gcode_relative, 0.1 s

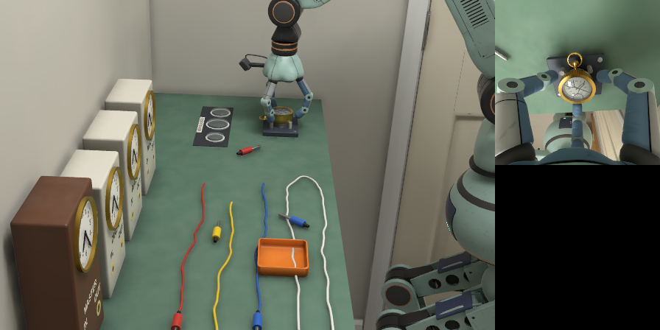R 458 27 42, 0 0 -100, -36 -93 0, 66, tips 0 -41 144, 35 21 143, -36 20 144. Base. Camera 138 1488 678, 23 -86 -46, -96 -28 3

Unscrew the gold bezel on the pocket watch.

G91 G1 X0.0 Y0.0 Z0.0 A0.0 B0.0 C-11.3 S65.8
